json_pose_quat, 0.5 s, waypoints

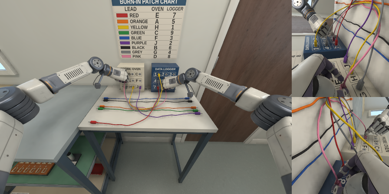R 754 -140 53, 71 6 -71, -9 100 0, 6, tips 15 31 124, 15 62 125, 6 43 74, -10 40 66, -22 40 59. L 759 146 104, 70 -8 -70, 12 99 0, 6, tips 15 -31 124, 15 -62 125, 7 -42 72, -10 -40 65, -21 -39 59. Base. Head 0 34. Camera 139 0 400, 83 0 -56, 0 -100 0
{"right": {"position": [0.754, -0.140, 0.053], "rotation": [0.383, -0.040, 0.923, 0.017], "gripper": 0.006, "thumb": [0.015, 0.031, 0.124], "index": [0.015, 0.062, 0.125], "middle": [0.006, 0.043, 0.074], "ring": [-0.010, 0.040, 0.066], "little": [-0.022, 0.040, 0.059]}, "left": {"position": [0.759, 0.146, 0.104], "rotation": [0.384, 0.056, 0.921, -0.022], "gripper": 0.006, "thumb": [0.015, -0.031, 0.124], "index": [0.015, -0.062, 0.125], "middle": [0.007, -0.042, 0.072], "ring": [-0.010, -0.040, 0.065], "little": [-0.021, -0.039, 0.059]}, "base": [0.000, 0.000, 0.000], "head": [0.001, 0.599]}

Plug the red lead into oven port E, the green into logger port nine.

{"right": {"position": [0.739, -0.141, 0.074], "gripper": 0.008, "index": [0.015, 0.063, 0.125], "middle": [0.006, 0.044, 0.074], "little": [-0.021, 0.040, 0.059]}, "left": {"position": [0.742, 0.150, 0.119], "thumb": [0.015, -0.032, 0.124], "index": [0.015, -0.063, 0.125], "middle": [0.007, -0.044, 0.074], "ring": [-0.010, -0.040, 0.066]}, "head": [-0.001, 0.600]}
